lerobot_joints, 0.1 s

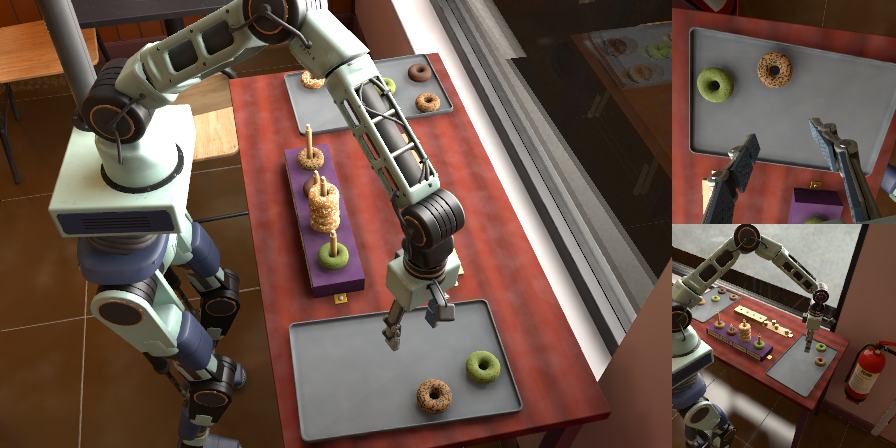R joints 10 50 -35 86 32 55 5, 500 -302 119, -2 1 -100, -86 -51 1, 70. Torso joints 435. Base. Camera 359 -908 1113, 2 64 -76, 100 -4 -1
{"j1.pos": 10.1, "j2.pos": 49.8, "j3.pos": -34.6, "j4.pos": 86.4, "j5.pos": 31.8, "j6.pos": 55.0, "j7.pos": 5.1, "grip.pos": 51, "t1.pos": 435.2, "forward.pos": 0.0, "left.pos": 0.0, "turn_left.pos": 0.0}

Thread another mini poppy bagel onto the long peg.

{"j1.pos": 15.7, "j2.pos": 56.5, "j3.pos": -33.2, "j4.pos": 75.8, "j5.pos": 32.5, "j6.pos": 57.6, "j7.pos": 4.6, "grip.pos": 51, "t1.pos": 435.2, "forward.pos": 0.0, "left.pos": -0.2, "turn_left.pos": 0.0}
